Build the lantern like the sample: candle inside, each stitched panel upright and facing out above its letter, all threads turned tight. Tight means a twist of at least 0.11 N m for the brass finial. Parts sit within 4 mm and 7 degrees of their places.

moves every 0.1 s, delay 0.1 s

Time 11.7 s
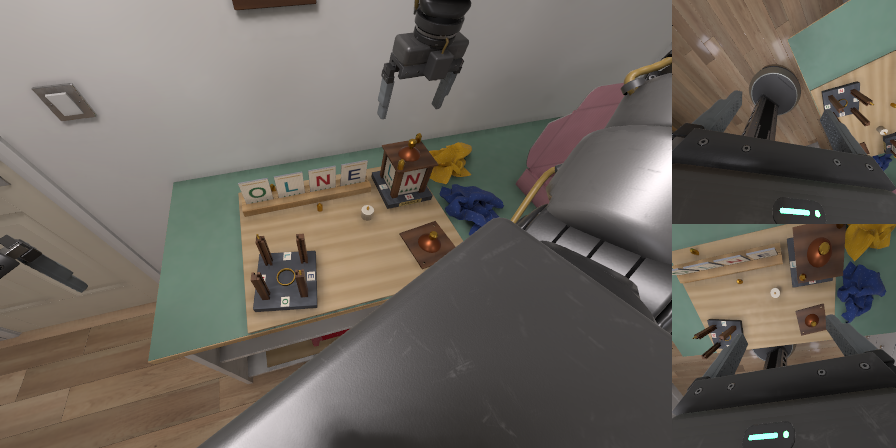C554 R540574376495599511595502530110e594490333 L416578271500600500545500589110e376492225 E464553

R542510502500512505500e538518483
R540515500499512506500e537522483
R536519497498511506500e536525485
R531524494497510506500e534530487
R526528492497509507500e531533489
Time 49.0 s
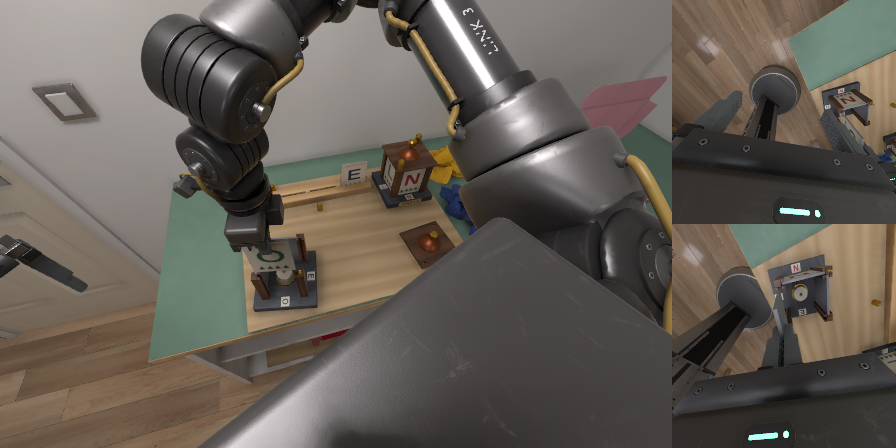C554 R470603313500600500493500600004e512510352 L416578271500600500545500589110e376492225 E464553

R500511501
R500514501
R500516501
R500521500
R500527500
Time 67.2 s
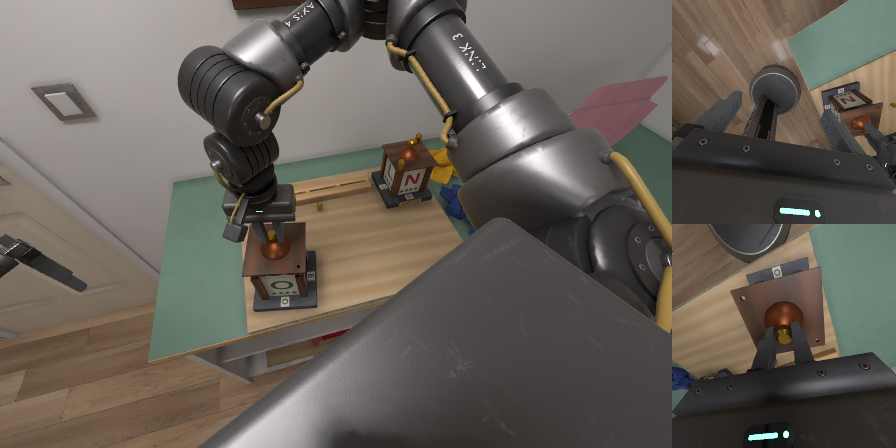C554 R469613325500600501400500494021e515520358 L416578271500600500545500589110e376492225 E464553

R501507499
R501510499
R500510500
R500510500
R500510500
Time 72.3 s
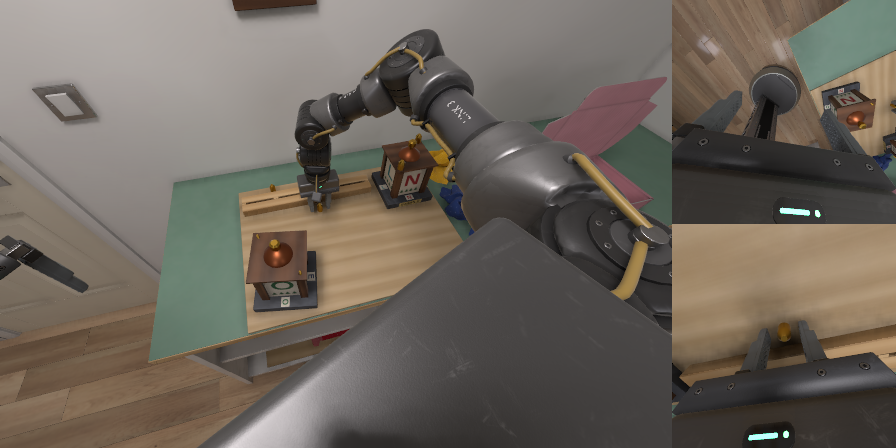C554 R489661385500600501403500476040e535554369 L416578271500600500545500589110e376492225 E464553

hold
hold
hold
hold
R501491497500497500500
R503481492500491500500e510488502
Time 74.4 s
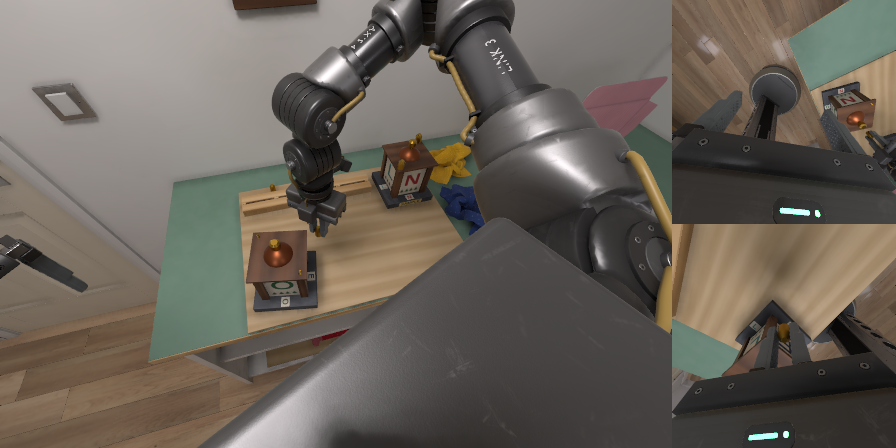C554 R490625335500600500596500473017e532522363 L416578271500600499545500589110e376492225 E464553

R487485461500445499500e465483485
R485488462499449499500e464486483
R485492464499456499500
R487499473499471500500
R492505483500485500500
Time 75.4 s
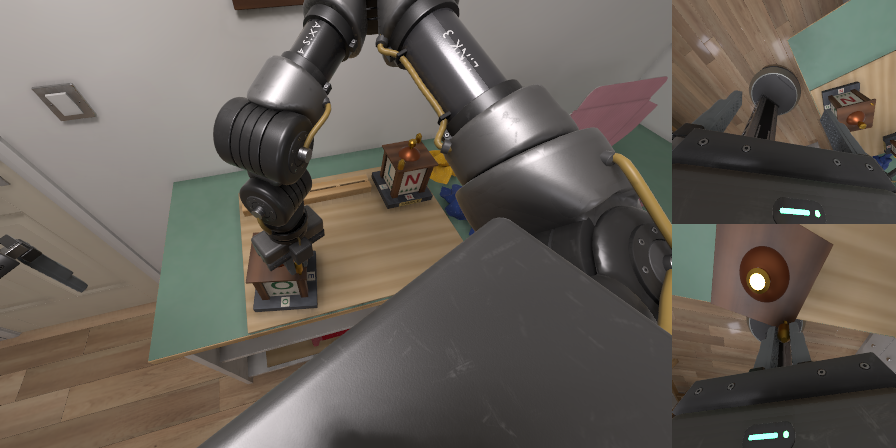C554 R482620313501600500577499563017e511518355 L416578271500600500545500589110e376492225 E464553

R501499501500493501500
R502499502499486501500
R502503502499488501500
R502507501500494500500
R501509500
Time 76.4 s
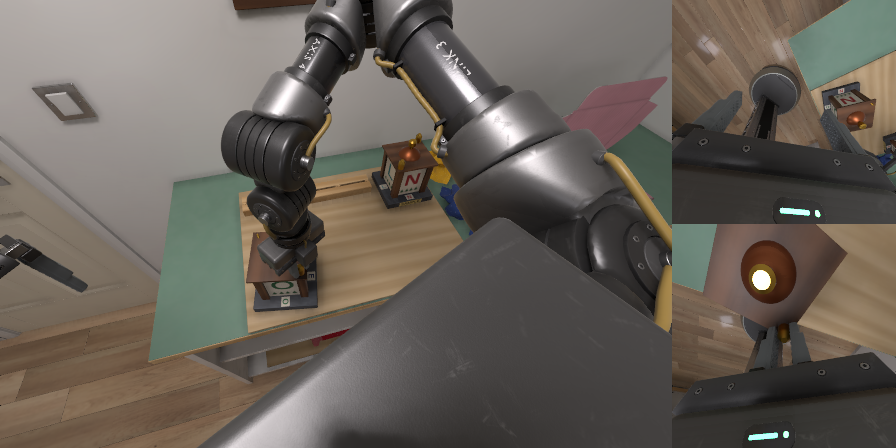C554 R482625314500600501567500574017e511522357 L416578271500600500545500589110e376492225 E464553

R501501499
hold
hold
hold
hold
R501501500500525500500e498497498
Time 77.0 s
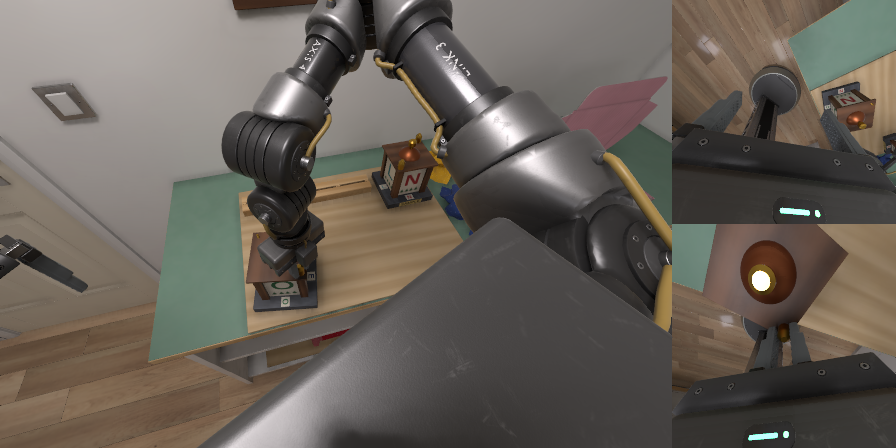C554 R482625314500600500567500574017e511523357 L416578271500600500545500589110e376492225 E464553

R501501500500550500500
R501501500500563500500
R501501499499564500500e500499499
R501501499499564500500
R501501499500564500500
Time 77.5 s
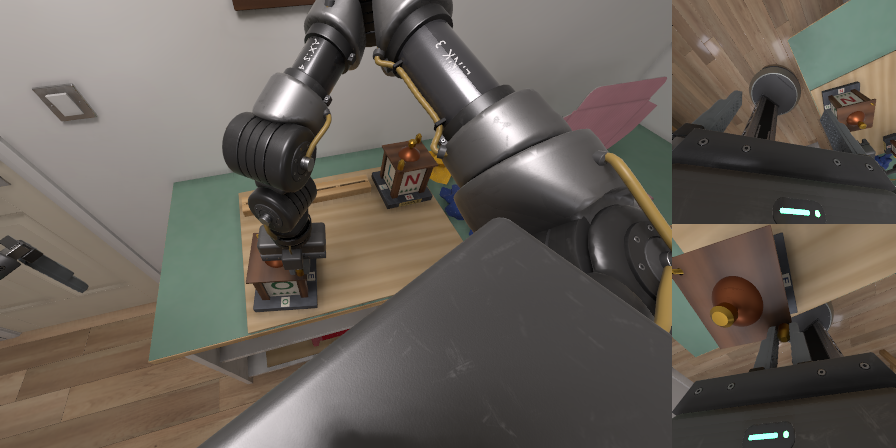C554 R482625314500600500599500484017e511521356 L416578271500600499545500589110e376492225 E464553

R500501499500564500500e498497498
R500501499499564500500
R500501499499564500500
R500501499499564500500e499498499
R500501499500564500500
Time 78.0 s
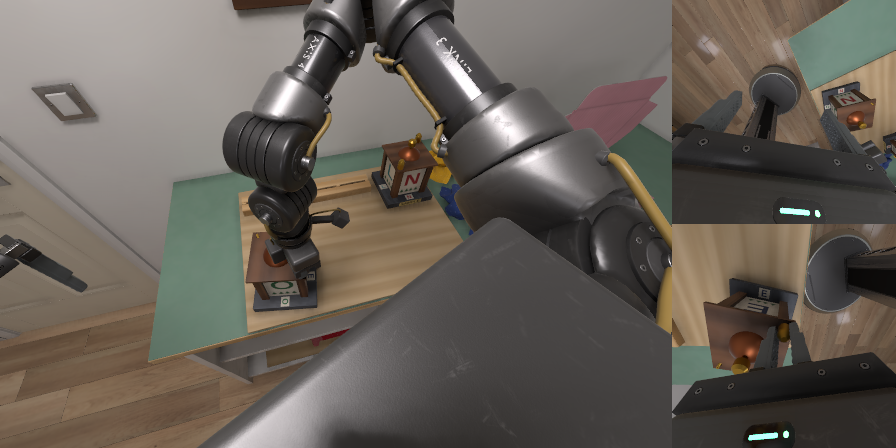C554 R483625314500600500539500408017e511520356 L416578271500600500545500589110e376492225 E464553

R499501500500564500500
R499501500500564500500
R499501500499564500500e499497498
R499500500499564500500
R499500500500564500500
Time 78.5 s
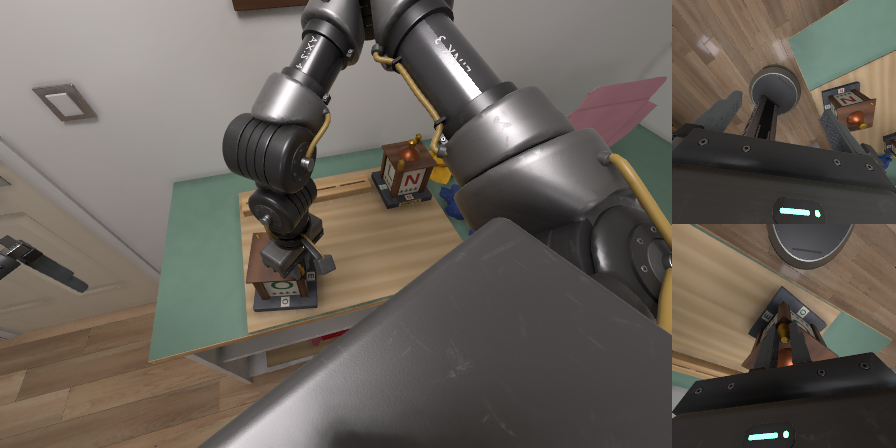C554 R482625314500600500434499425017e510519355 L416578271500600500545500589110e376492225 E464553

R500500501500563500500
R500500501500564500500e499497498
R500500501500563500500
R500500501500563499500
R500500501500564499500e499497499
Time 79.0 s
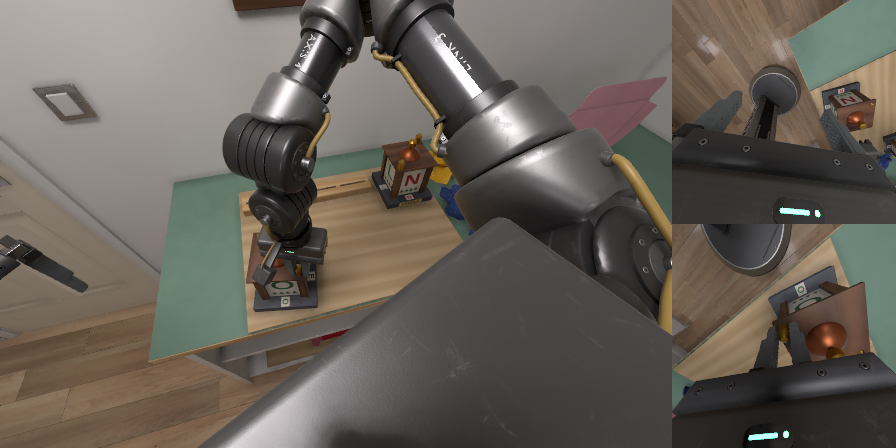C554 R482625314499600500407499536017e510518354 L416578271500600500545500589110e376492225 E464553

R500500501500564500500
R501500501500563500500e499496498
R501500501500562500500
R501500501500555500500
R501500500499545500500e501498499
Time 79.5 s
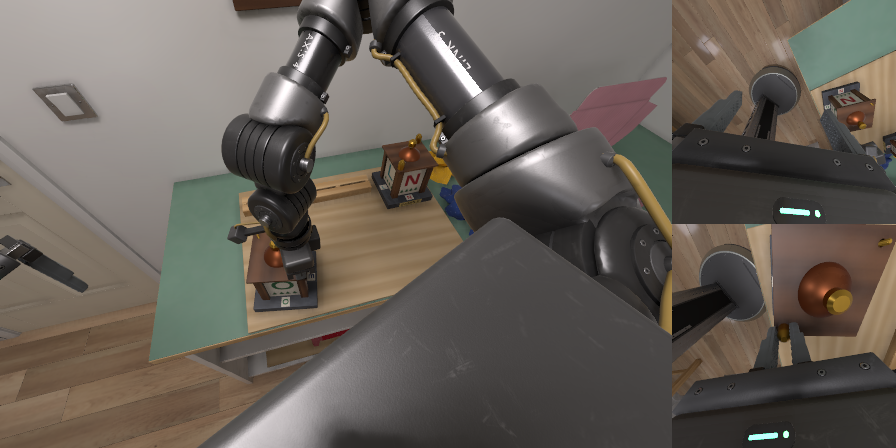C554 R482625314499600500488499599017e509517353 L416578271500600500545500589110e376492225 E464553

R501500500499526500500
hold
hold
hold
R501500500500500500510
hold
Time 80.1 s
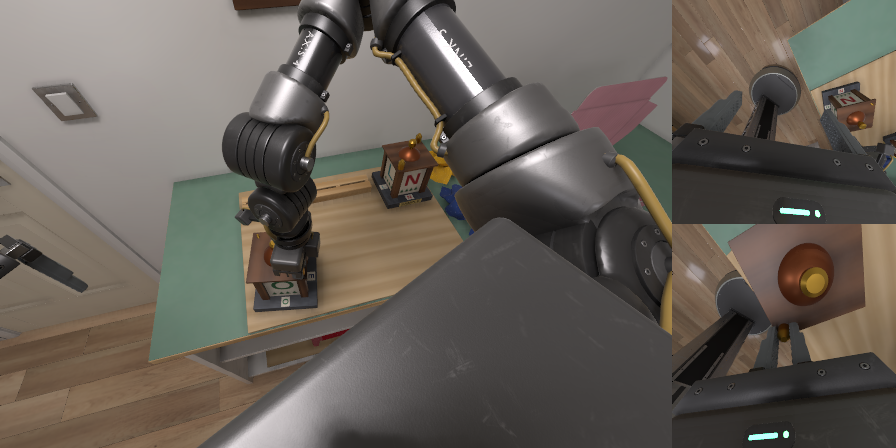C554 R482625314499600500511500599017e509516353 L416578271500600500545500589110e376492225 E464553

hold
hold
R500500500500490500500
R500500500500472500500
R500500500500455500500
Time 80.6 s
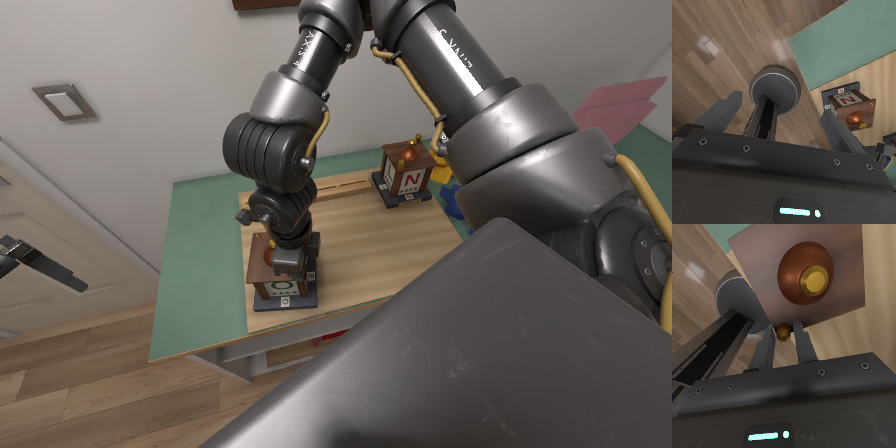C554 R482625314499600500502500600027e509517353 L416578271500600500545500589110e376492225 E464553

R500500500500444500500e500501500
R500500500501439500500
R500500500501437500500
R500500499500436500500e500502501
R500500500500436500500
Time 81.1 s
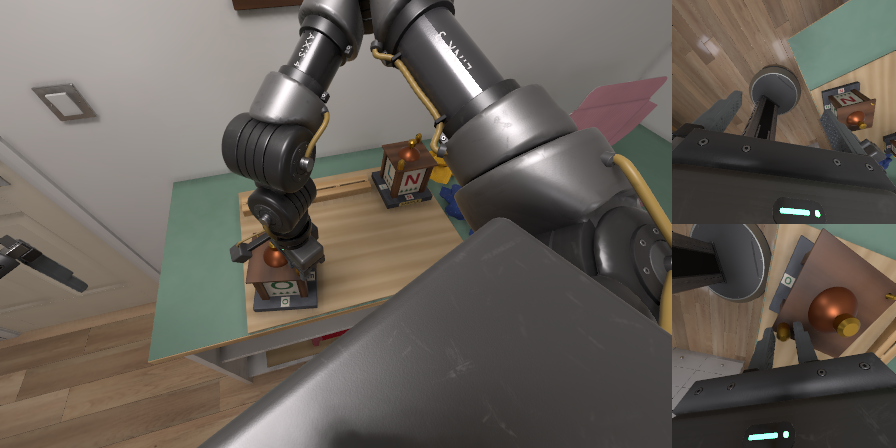C554 R482625314500600500423500564027e509518354 L416578271500600500545500589110e376492225 E464553

R500500500500436500500
R500500500500437500500e501502501
R500500500500436501500
R500500500501437501500
R500500500501437500500e499500501
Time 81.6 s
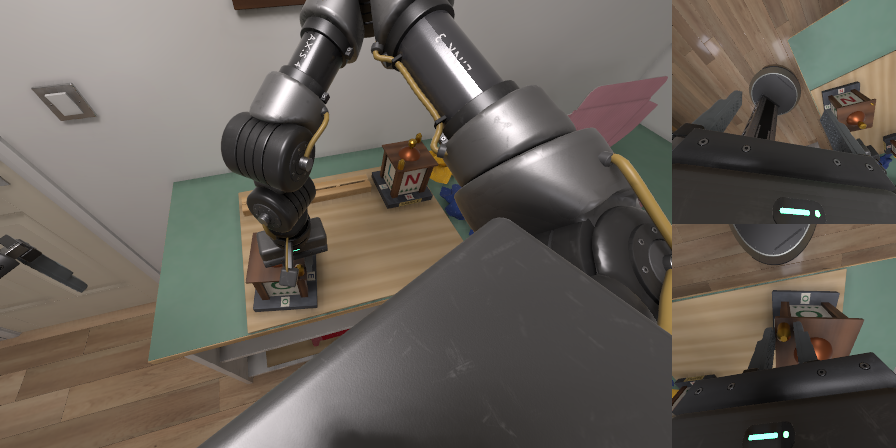C554 R482625314500600500409500459027e510519354 L416578271500600499545500589110e376492225 E464553

R500500500500436500500
R500499500500436500500
R501500500500437500500e501502501
R501500500500437500500
R500500500500437500500
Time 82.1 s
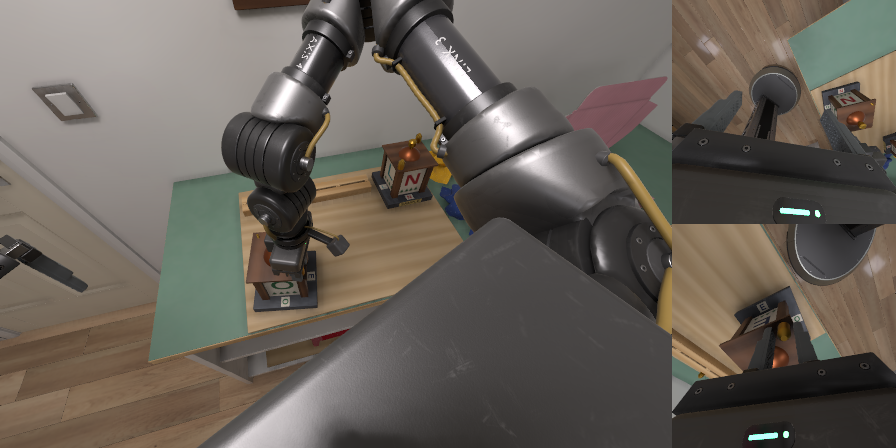C554 R482625314500600500497500400027e510520355 L416578271500600500545500589110e376492225 E464553

R500500499500436500500e500501501
R500500500500436501500
R500500500500436501500
R500500500500436500500e501503502
R500500500500443500500
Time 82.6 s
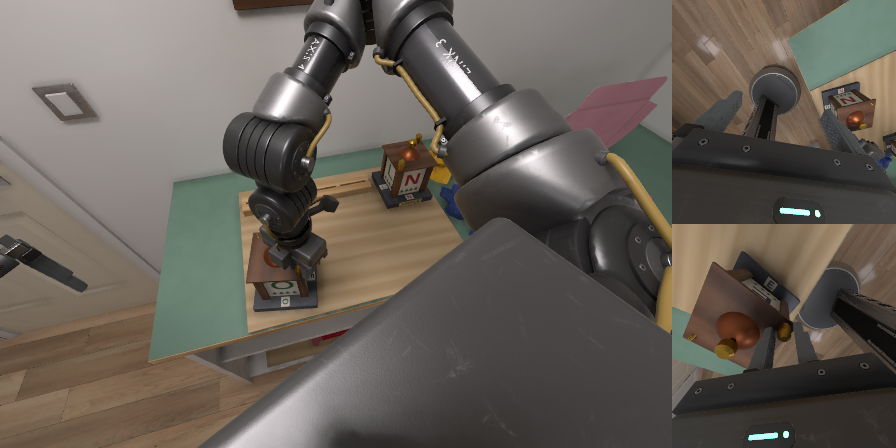C554 R483625314499600500589500454027e511521356 L416578271500600500545500589110e376492225 E464553

R500500500500455500500
R500500500500471500500
hold
R500500500500497500500
hold
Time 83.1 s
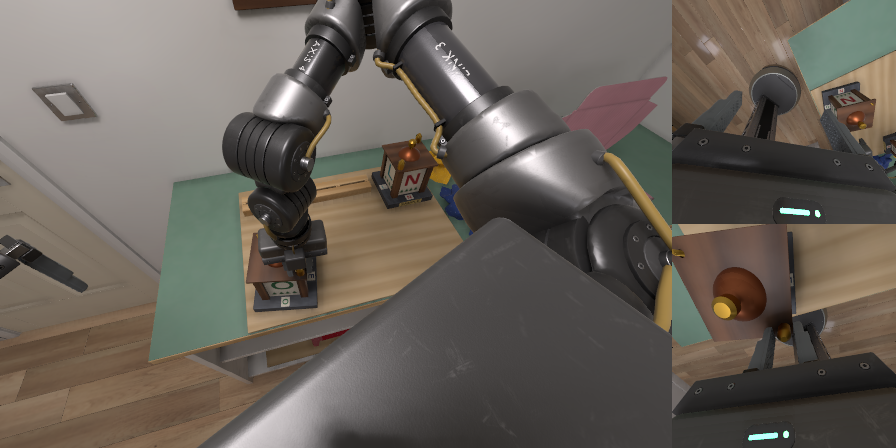C554 R482625314500600500598500520027e511523357 L416578271500600500545500589110e376492225 E464553

hold
R500500500500500500484
hold
hold
hold
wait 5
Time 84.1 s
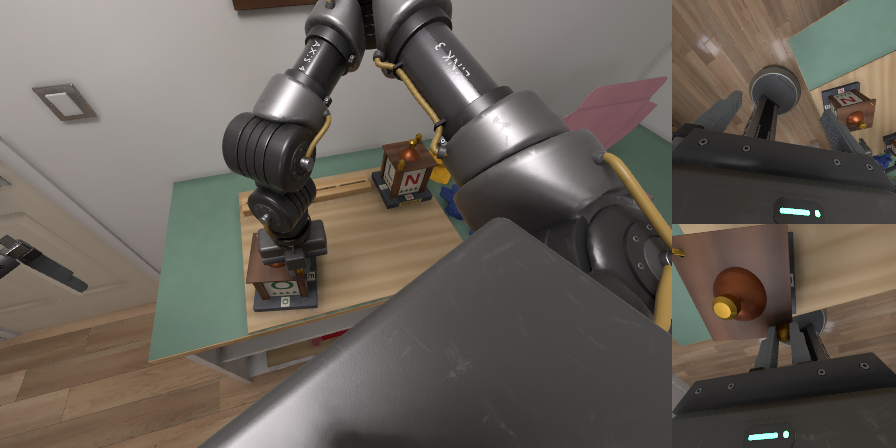C554 R482625314500600500598500520017e511523357 L416578271500600500545500589110e376492225 E464553

R500499499500500500493
R500499499500510500504e498496497
R500499499500528500500
R500499499500545500500
R500499499500556500500e499496498
R500499499500562500500
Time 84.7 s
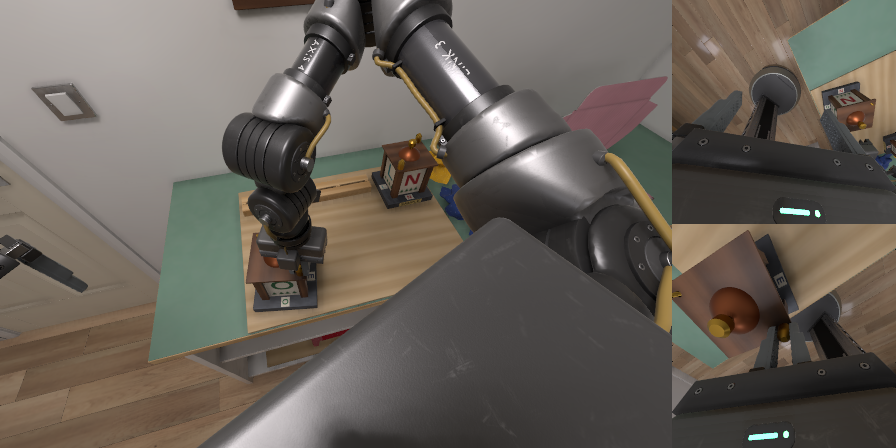C554 R482625314500600500594500466017e511521356 L416578271500600499545500589110e376492225 E464553

R500499500500563500500
R500499500500563500500e500497499
R500499500500564500500
R500499500500564500500
R500499500500564500500e499496498
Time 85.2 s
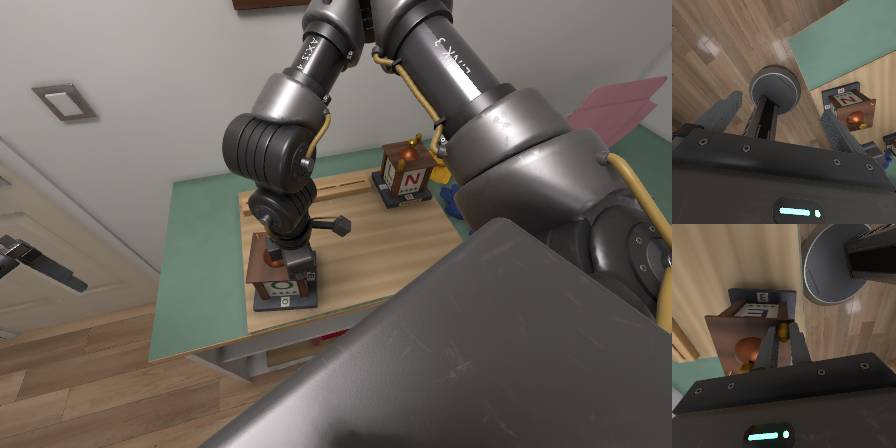C554 R483625314500600500511500401017e510520355 L416578271500600500545500589110e376492225 E464553

R500499500499564500500
R500499500500564500500e499495498
R500499500500564500500
R500499500500563500500
R500499500500563500500e499496498
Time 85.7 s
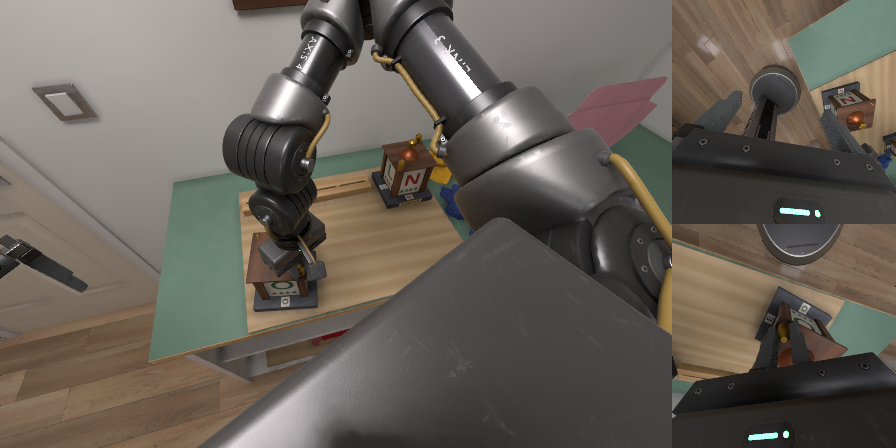C554 R483625314500600500421500438017e510519355 L416578271500600500545500589110e376492225 E464553

R500499501500563500500
R500499501499563500500e501495498
R500499501499564500500
R500499501500564500500
R501499501500564499500
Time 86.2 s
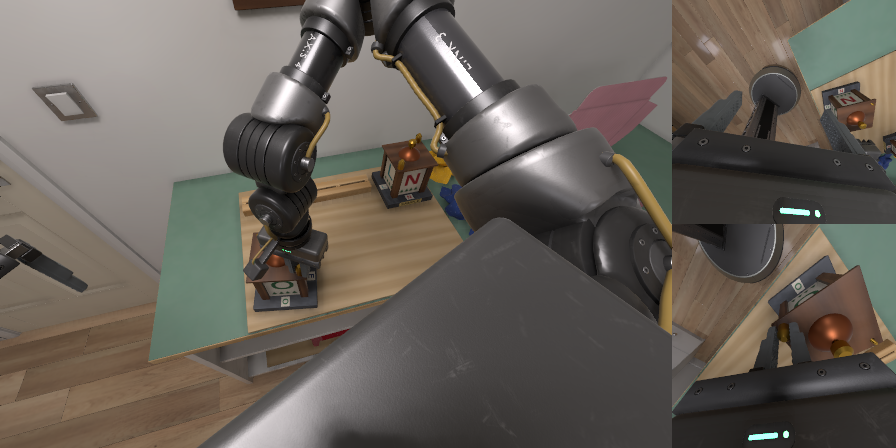C554 R482625314499600500410499543017e510518354 L416578271500600500545500589110e376492225 E464553

R501499501500563499500e499495498
R501499500500564500500
R501499500500557500500
R501499500500545500500e499497498
R501499500500529500500
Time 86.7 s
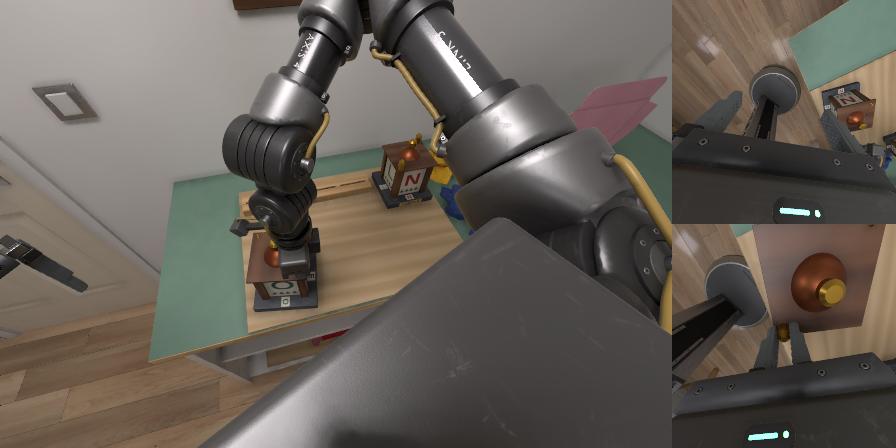C554 R482625314499600500493500600017e509517353 L416578271500600500545500589110e376492225 E464553

R501499500500514500500
hold
hold
R501499500500500500510
hold
hold
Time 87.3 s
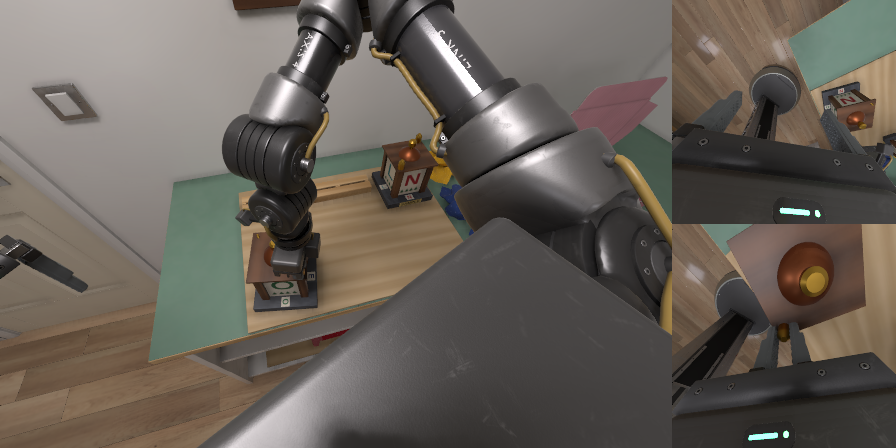C554 R482625314499600500512500599017e509517353 L416578271500600500545500589110e376492225 E464553

hold
R500500500499496500500
R500500500500481500500
R500500500500464500500
R500500499500449500500e499500499
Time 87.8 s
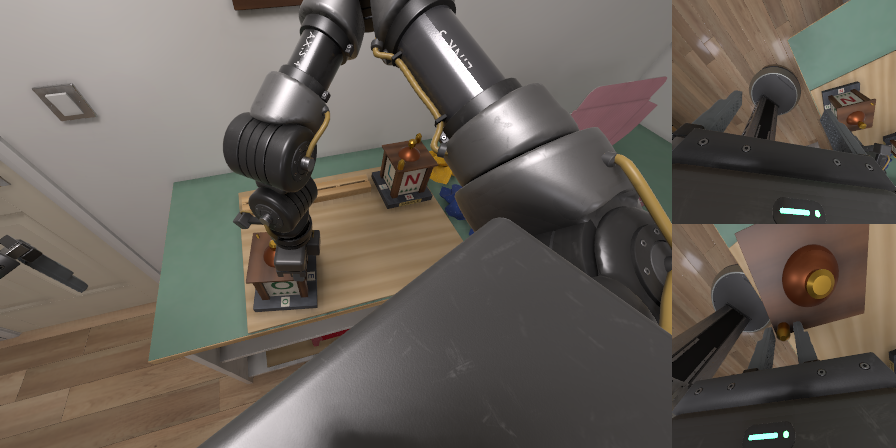C554 R483625314499600500487500599027e509517354 L416578271500600500545500589110e376492225 E464553

R500500500500441500500
R500500500501437500500
R500500500501437500500e500502501
R500500500500436500500
R500499500500436500500
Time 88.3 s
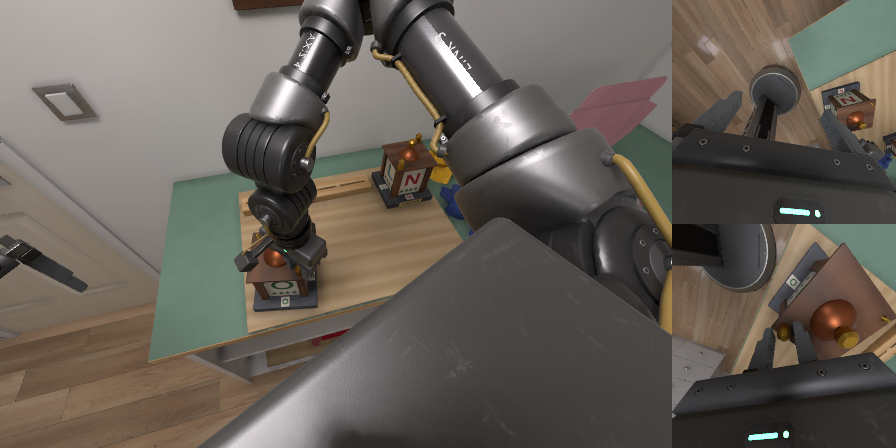C554 R482625314500600500411500546027e509518354 L416578271500600500545500589110e376492225 E464553

R500500500500436500500e500501501
R500500500500436500500
R500500500500437501500
R500500500500437501500e501502501
R500500500501437501500
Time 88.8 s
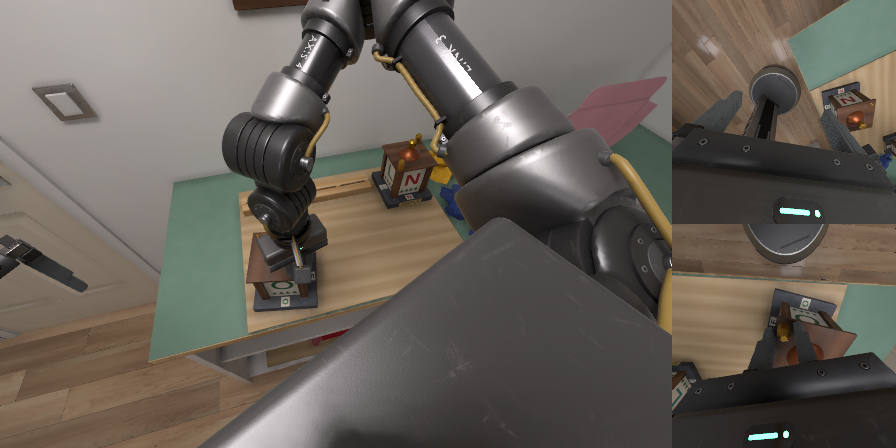C554 R483625314500600500420499440027e510519355 L416578271500600500545500589110e376492225 E464553

R500500500501436500500
R501500499500436500500e501502501
R500500500500436500500
R500499500500436500500
R500500500500437500500e501502501
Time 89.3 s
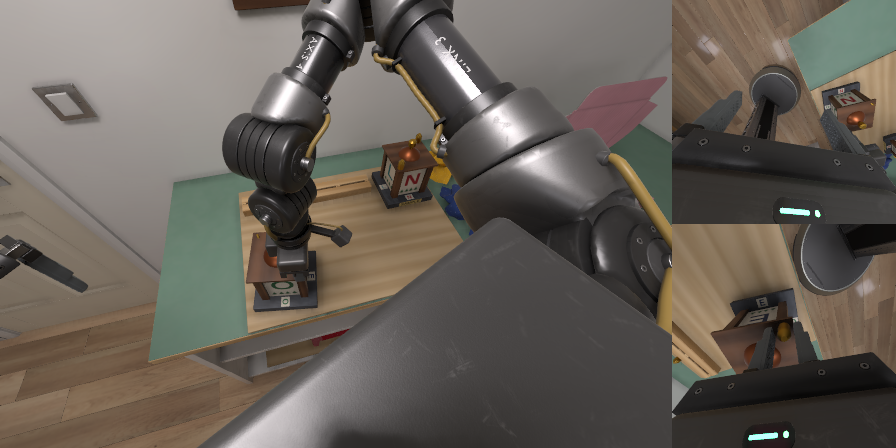C554 R482625314500600500519500402027e510520355 L416578271500600500545500589110e376492225 E464553

R501500500500436500500
R500500500500436500500
R500499500500436500500e501502502
R500500500500439501500
R500500500500449501500
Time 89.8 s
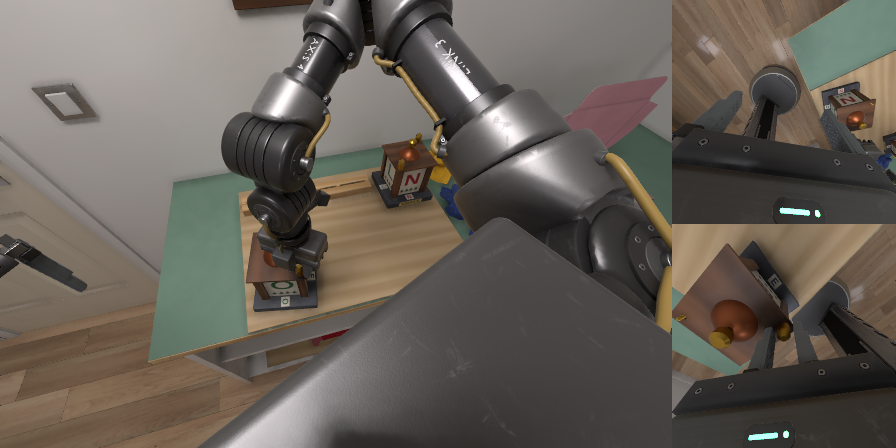C554 R483625314500600500597500475027e511521356 L416578271500600500545500589110e376492225 E464553

R500500500500463500500e500500500
R500500500500480500500
R500500500500492500500
hold
hold
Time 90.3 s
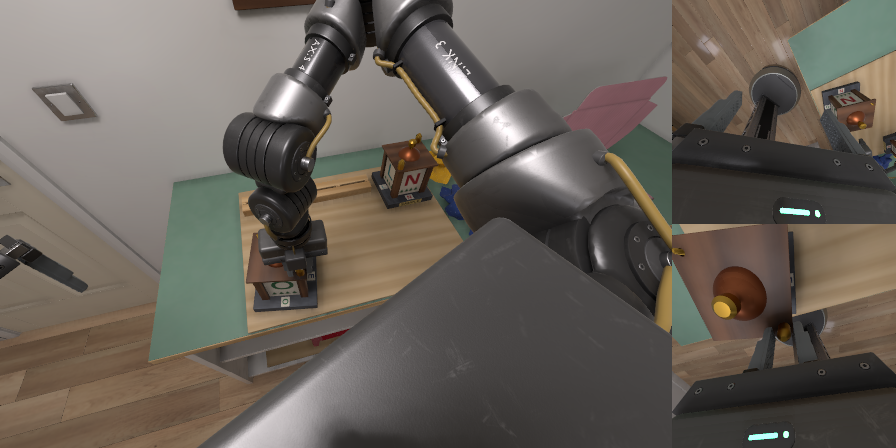C554 R482625314500600500598500520027e511522356 L416578271500600500545500589110e376492225 E464553

R500500500500501500484
hold
hold
hold
R500500500500503500500
R500500500500518500493
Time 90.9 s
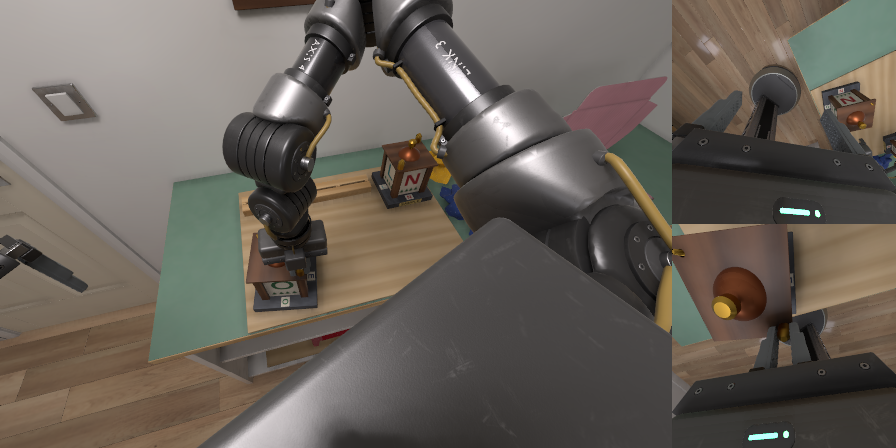C554 R482625314500600500598500520017e511522356 L416578271500600500545500589110e376492225 E464553

R500500500500536500504
R500500500500552500500e498497498
R500500500500559500500
R500500500500562500500
R500500500500564500500e499497498
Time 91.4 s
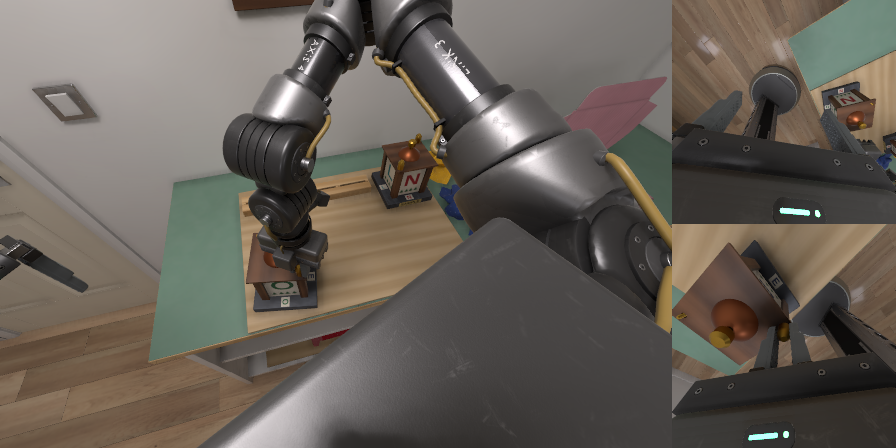C554 R482626314499600500584501446017e510522356 L416578271500600500545500589110e376492225 E464553

R500500500499564500500
R500500500499564500500
R500500500500563500500e498496498
R500500500500563499500
R500500500500564499500
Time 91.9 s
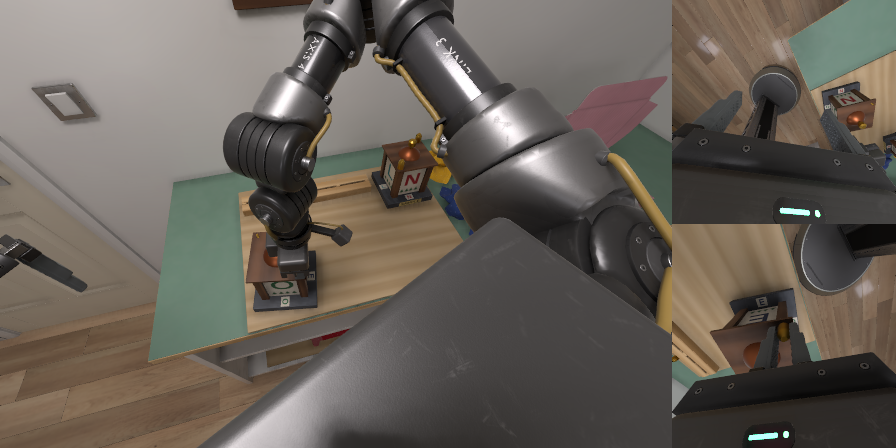C554 R482625314499600500489500401017e510520355 L416578271500600500545500589110e376492225 E464553

R500500500500564500500e499497499
R500499500500564500500
R500499500500563500500
R500499500500564500500e500496499
R500499500500564500500
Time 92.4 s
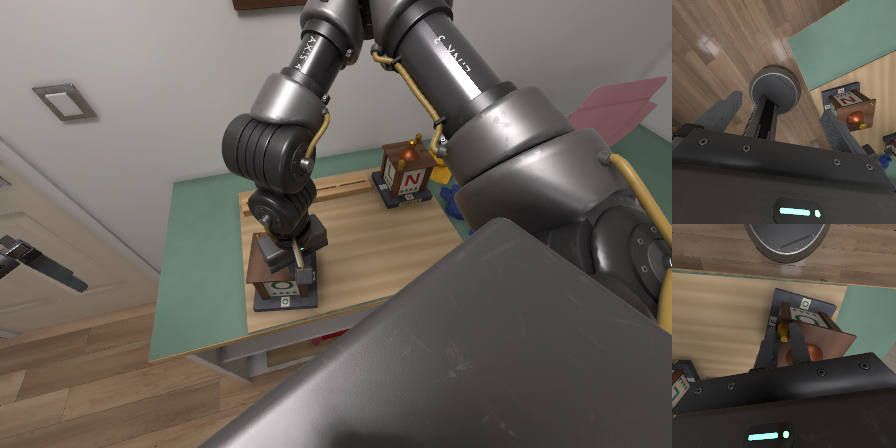C554 R482625314500600500410500456017e510519355 L416578271500600500545500589110e376492225 E464553

R500499500500563500500e500495499
R500499500500564500500
R500499500500564500500e499495498
R500499500499564500500
R501499500499563500500e500496497
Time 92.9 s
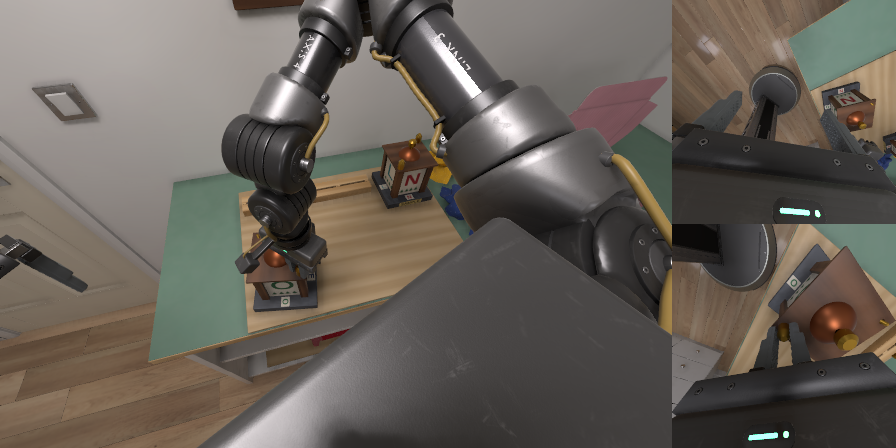C554 R482625314500600500422499562017e509518354 L416578271500600500545500589110e376492225 E464553

R501499500500562500500
R501499500500552500500
R501499500500538500500
R501499500500521500500
hold
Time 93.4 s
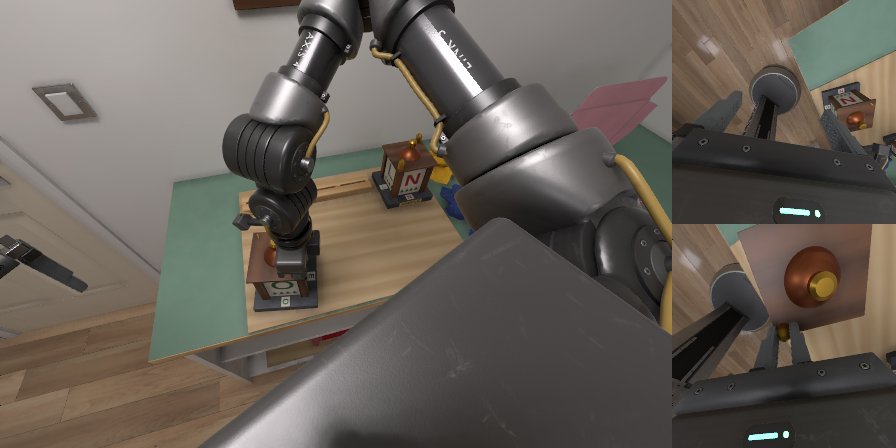C554 R483625314499600500508500600017e509517353 L416578271500600500545500589110e376492225 E464553

hold
hold
R501499500500499500510
hold
hold
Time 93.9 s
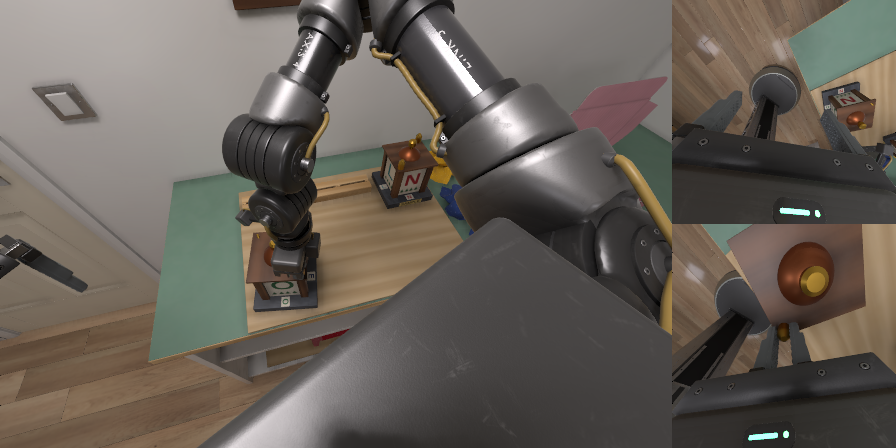C554 R483625314499600500511500599023e509517353 L416578271500600500545500589110e376492225 E464553

hold
R500500500500490500500
R499500500500473500500e500500500
R500500500500456500500
R500500500500444500500e500501500
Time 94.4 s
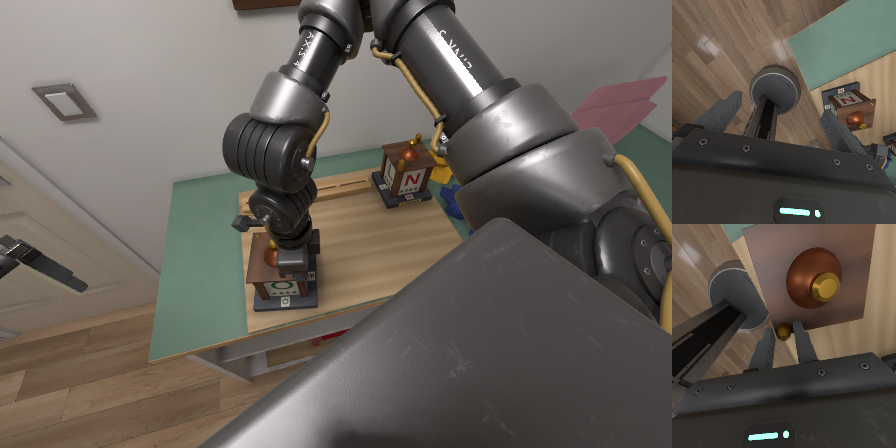C554 R482625314499600500487500599027e509517353 L416578271500600500545500589110e376492225 E464553

R500500500500438500500
R500500500500436500500
R500500500500437500500e501502501
R500500500501436500500
R500500500501437500500
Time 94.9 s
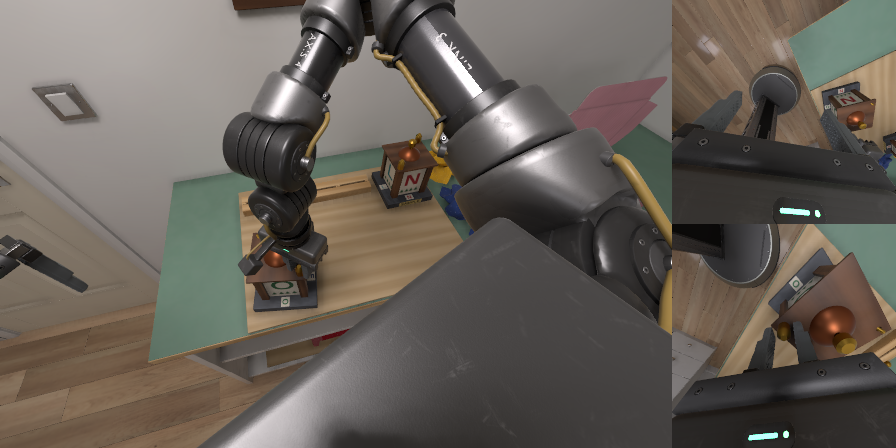C554 R482625314500600500406500535027e510518354 L416578271500600499545500589110e376492225 E464553

R500500499500436500500e500502501
R500500500500437500500
R500500500500436501500
R500500500500436501500e501502501
R500499500500436500500
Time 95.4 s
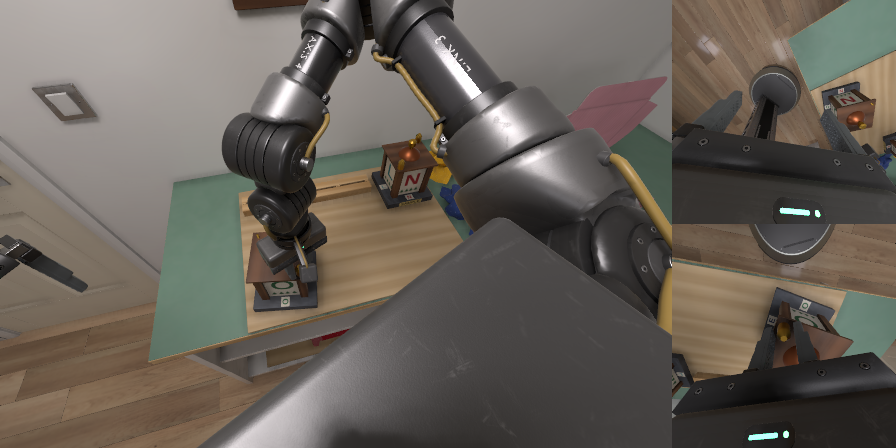C554 R482625314500600500428500431027e510519355 L416578271500600500545500589110e376492225 E464553

R500499500501437500500
R500500500500436500500e501503501
R500500500500437500500
R501500500500437500500
R501500500500436501500e501502501
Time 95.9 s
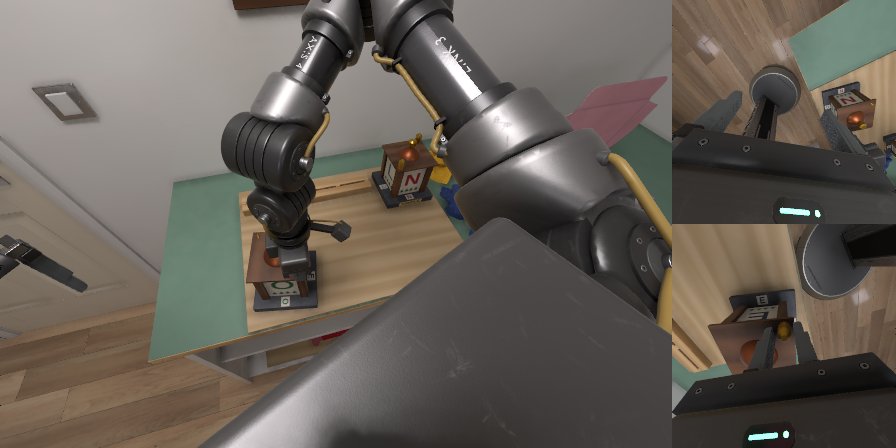C554 R482625314500600500530500405027e510520355 L416578271500600500545500589110e376492225 E464553

R500500500500436501500
R500500500500436500500
R500500500500437500500e501503501
R500500500500444500500
R500500500500455500500
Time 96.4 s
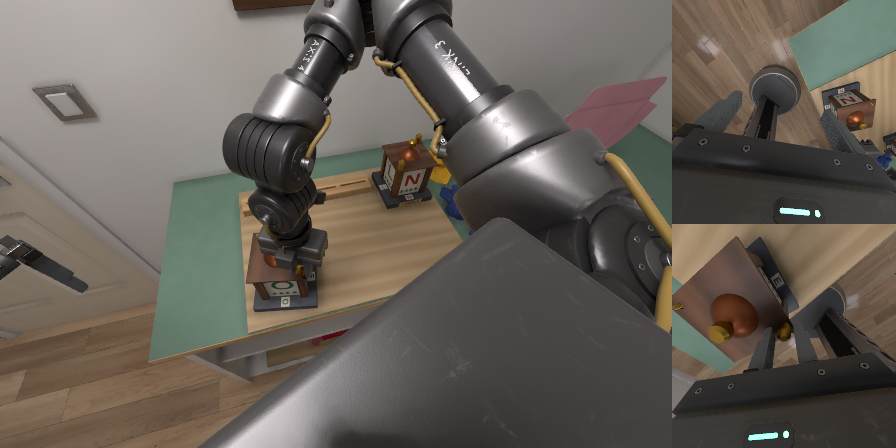C554 R482625314500600500599500485027e511522356 L416578271500600500545500589110e376492225 E464553

R500500499500471500500
R500500500500487500500
hold
R500500500500500500500
hold
R500500500500500500484
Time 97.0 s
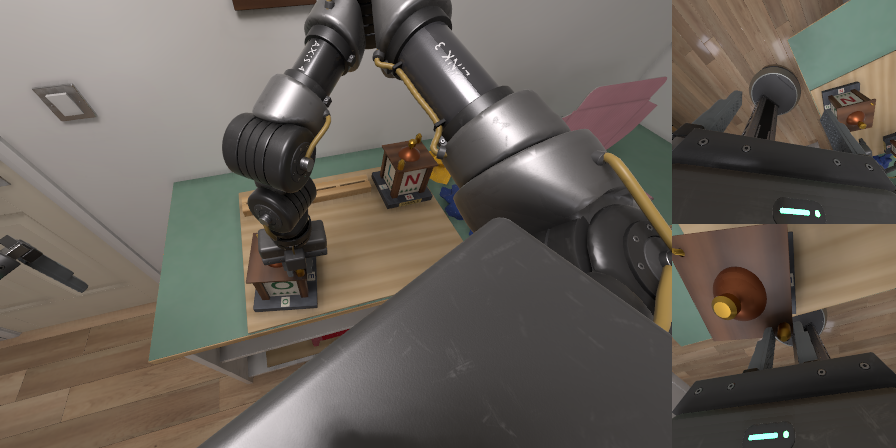C554 R482625314500600500598500520027e511522356 L416578271500600500545500589110e376492225 E464553

hold
hold
hold
R500500500500503500500
R500500500500519500493e499496498
R500500500500537500504
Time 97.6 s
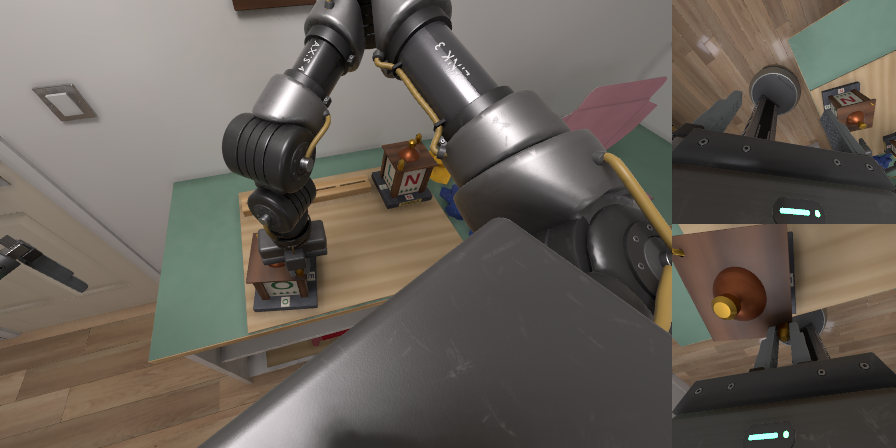C554 R482625314500600500599500516017e511522356 L416578271500600500545500589110e376492225 E464553

R500500500500551500500
R500500500500559500500
R500500500500562500500e498495497
R500500500500563500500
R500499500500564500500
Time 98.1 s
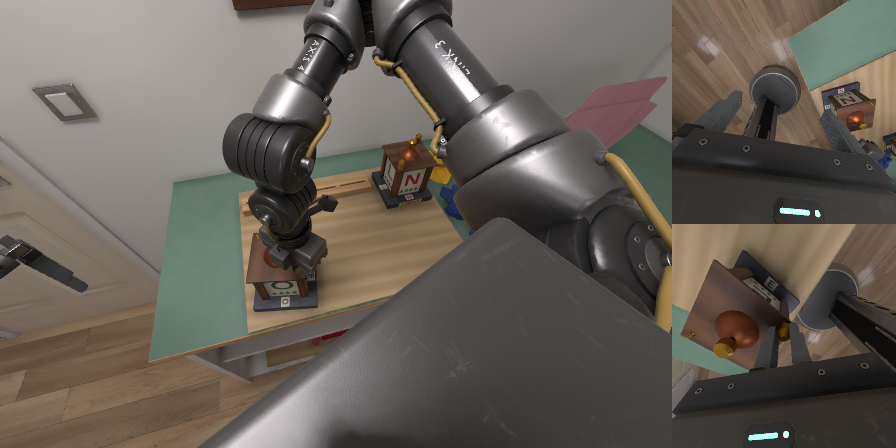C554 R482625314500600500570500429017e510520355 L416578271500600500545500589110e376492225 E464553

R500499500500564500500
R500499500500564500500e499497498
R500499500500564500500
R500499500499563500500e500497498
R500499500499564500500
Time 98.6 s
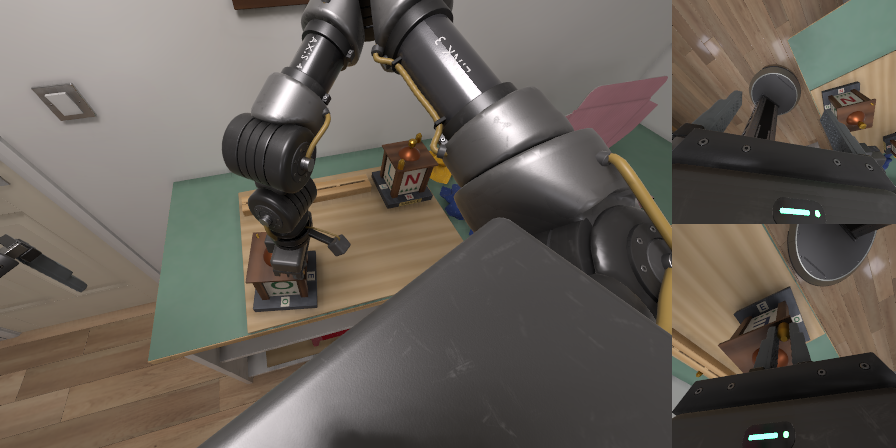C554 R482625314500600500478500403017e510520355 L416578271500600500545500589110e376492225 E464553

R500499500500564500500e499495498
R500499500500563500500
R500499500500564500500e499496498
R500499500500563500500
R500499500499564500500e499496497
